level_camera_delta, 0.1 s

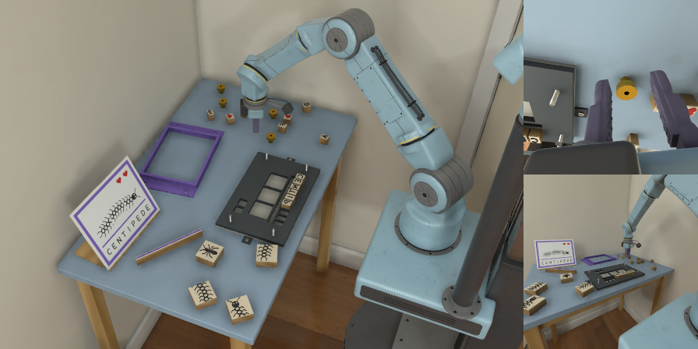R -17 1264 1416, 0 100 -1, -2 1 100, 33. Base. Camera 1331, 0 72 70, 100 0 0

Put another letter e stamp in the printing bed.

R478501559501530500500
